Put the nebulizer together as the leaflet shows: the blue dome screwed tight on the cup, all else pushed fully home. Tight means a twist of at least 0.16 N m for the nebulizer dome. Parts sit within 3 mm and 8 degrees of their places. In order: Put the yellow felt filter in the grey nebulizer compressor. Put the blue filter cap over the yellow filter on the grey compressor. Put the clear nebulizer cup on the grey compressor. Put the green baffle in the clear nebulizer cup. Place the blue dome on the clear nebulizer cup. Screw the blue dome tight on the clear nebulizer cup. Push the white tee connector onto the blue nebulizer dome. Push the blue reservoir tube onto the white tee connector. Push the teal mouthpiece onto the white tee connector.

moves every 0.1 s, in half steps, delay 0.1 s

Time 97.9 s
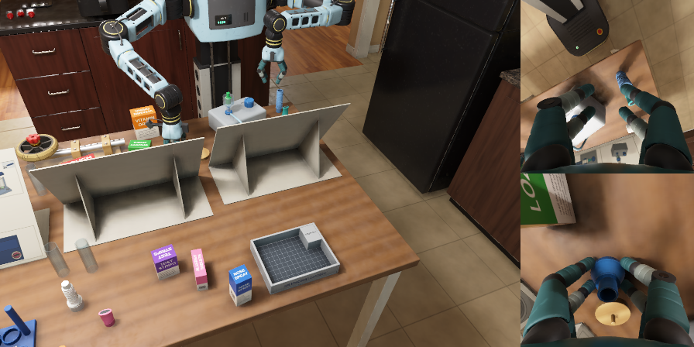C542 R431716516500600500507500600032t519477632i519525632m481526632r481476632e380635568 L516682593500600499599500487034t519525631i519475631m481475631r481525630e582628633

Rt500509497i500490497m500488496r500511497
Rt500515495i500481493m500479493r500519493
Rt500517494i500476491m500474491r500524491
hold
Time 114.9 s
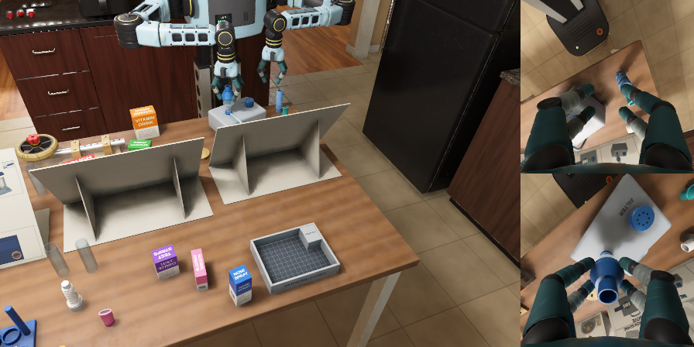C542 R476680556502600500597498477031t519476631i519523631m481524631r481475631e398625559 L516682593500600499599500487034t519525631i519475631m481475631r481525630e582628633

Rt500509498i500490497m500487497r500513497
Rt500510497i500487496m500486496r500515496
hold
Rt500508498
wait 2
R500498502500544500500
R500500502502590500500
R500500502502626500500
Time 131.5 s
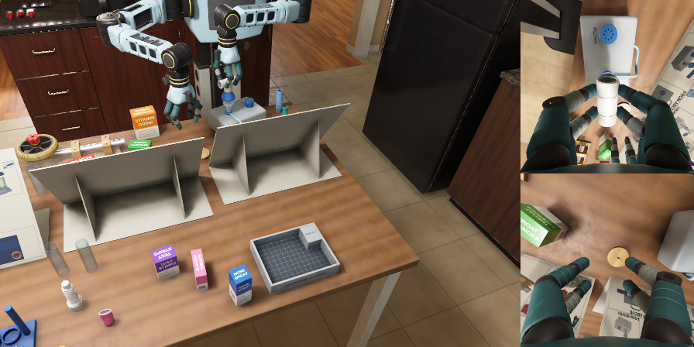C542 R441682516500600500571500570047t519469631i519532631m481531631r481468631e382627566 L475667556499600500561500421022t518519630i519481630m481481631r481519631e537617604

hold
Lt500489497i500518493m500518493r500482493
Lt500501500i500501500m500501500r500501500
Lt500502500i500498500m500498500r500502500
Lt500504500i500496500m500496500r500504500
Lt500507500i500492500m500492500r500507500
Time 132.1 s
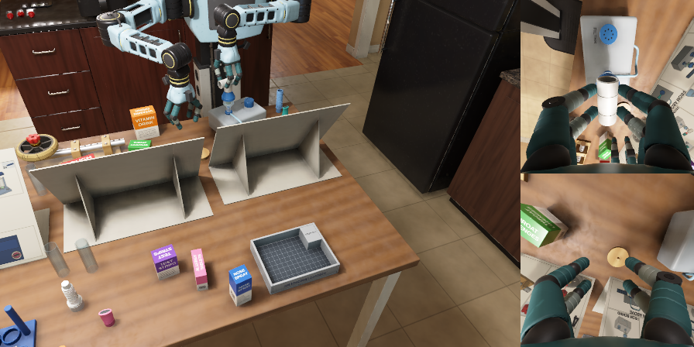C542 R441682516500600499571500570047t519469631i519532631m481531631r481468631e382627566 L475666556499600499561500421026t518522631i519479631m481479631r481522631e537617604

Lt500508500i500492500m500492500r500507500
Lt500505500i500494500m500494500
hold
Lm500499500
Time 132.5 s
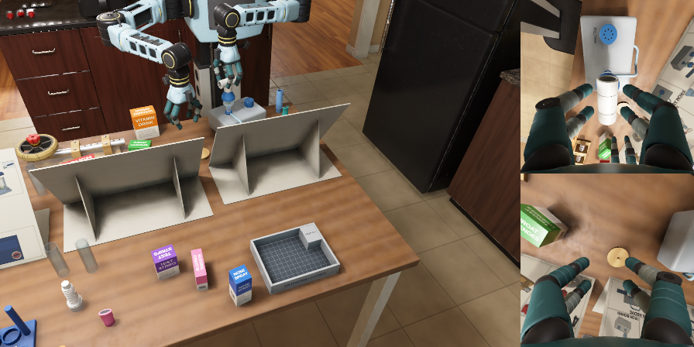C542 R441682516500600500571500570047t519469631i519532631m481531631r481468631e382627566 L475666556499600499561500421042t518529631i519471631m481471631r481529631e537617604

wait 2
R503470505500490500500t500498500i500501500m500502500r500499500 L503480504
R508440509500478500500 L503456504
R518406519500466500500 L503428504
R531390532500456500500i500501500 L505414503
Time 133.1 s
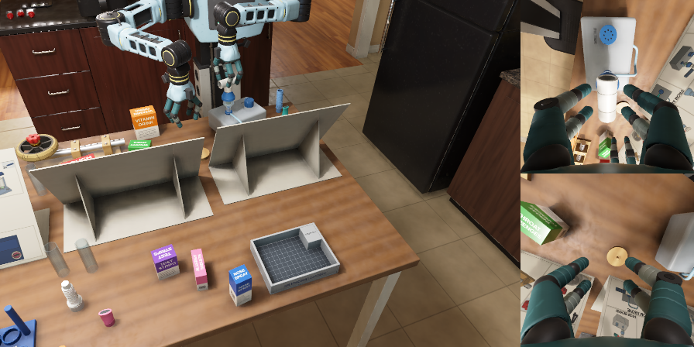C542 R442677517500600499567500574049t519467631i519532631m481532631r481468631e382625565 L476662556499600499561500421042t518529631i519471631m481471631r481529631e536615604

R549388549500452502500 L521422502
R566396562500448502500 L542442496
R581414575500448502500 L575470489
R591432584502448502500 L605492483
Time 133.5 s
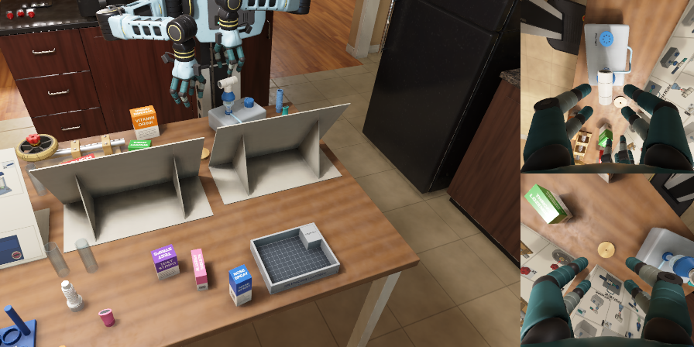C542 R449660524500600499545501589050t519467631i519533631m481533631r481467631e386620563 L479651556499600499561500421042t518529631i519471631m481471631r481529631e539610605

R596450591502448500500 L623510481
R601462596502448500500e565480477 L631520479
R602476600502448500500e569480478 L629526480e570526522
R604486599500448500500 L629532480
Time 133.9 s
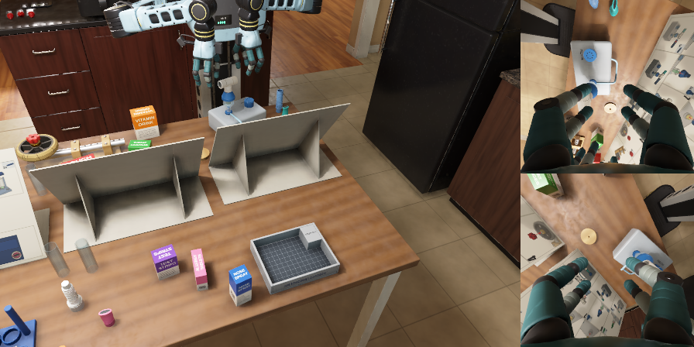C542 R465651538500600499518501598050t519467631i519533631m481533631r481467631e396616560 L498652552499600499561500421042t518529631i519471631m481471631r481529631e551612609

R604498599500448500500 L627538480
R604504599502448500500 L627542480
R604512599502448500500 L625548481
R604520599502448500500 L623552481
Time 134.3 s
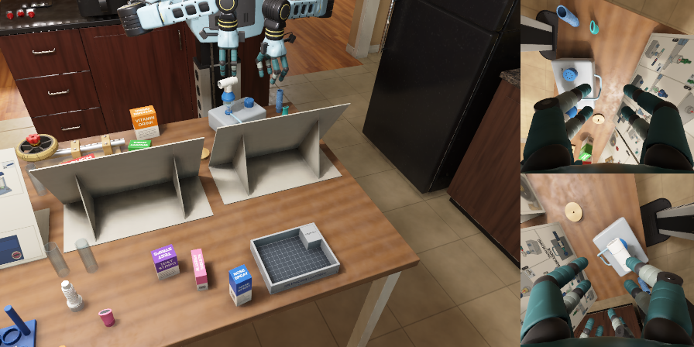C542 R481651553499600499489501599050t519467631i519533631m481533631r481467631e410615557 L518658548498600499561500421042t518529631i519471631m481471631r481529631e561617613

R602528598502448498500 L619558482
R602534598502448498500 L614562481500500498500
R599540596502448498500 L607574482
R597546595502448498500 L595582485
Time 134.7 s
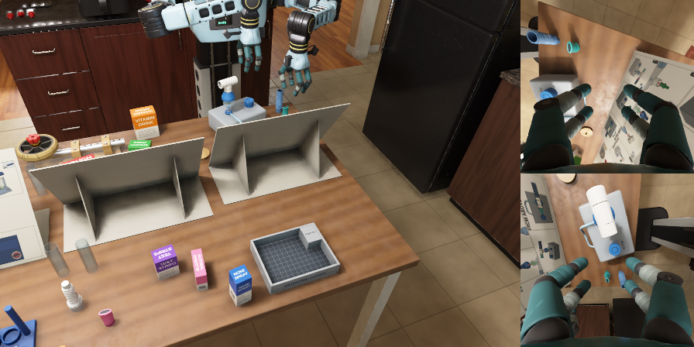C542 R498655568499600500461500592050t519467631i519533631m481533631r481467631e426616557 L538668545499600500561501421042t518529631i519471631m481471631r481529631e567621616

R594554591502448498500 L571580490
R592562589500448498500 L546570495
R587570586500448498500 L522546498
R582578581500448498500 L506524501
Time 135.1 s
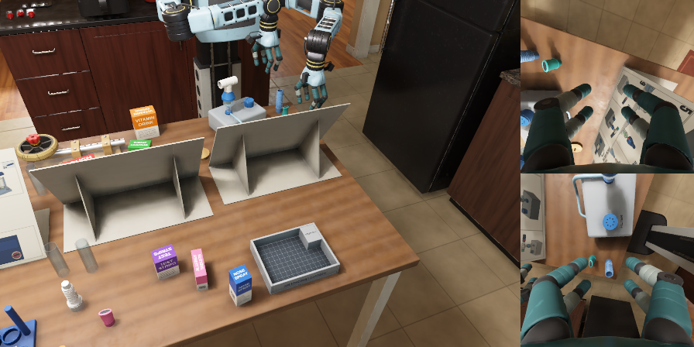C542 R513664582499600500436499577050t519467631i519533631m481533631r481467631e443619561 L549680542499600500561501421042t518529631i519471631m481471631r481529631e568626617

R574592573502448498500
R564600564502448498500
R546600548502454498500
R529590531499462496500
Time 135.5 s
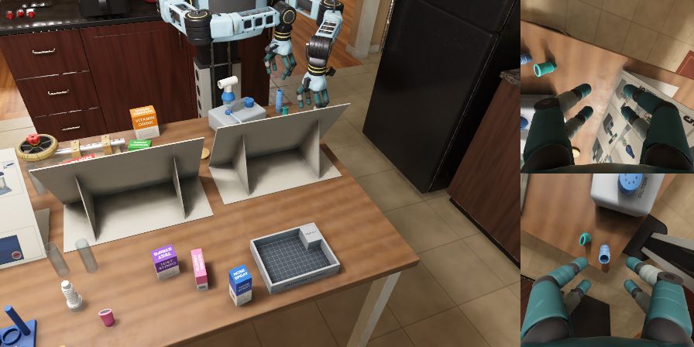C542 R525678594498600500417498555050t519467631i519533631m481533631r481467631e456626567 L550682542499600500561500421042t518529631i519471631m481471631r481529631e568627617

R513562516499476496500
hold
hold
hold
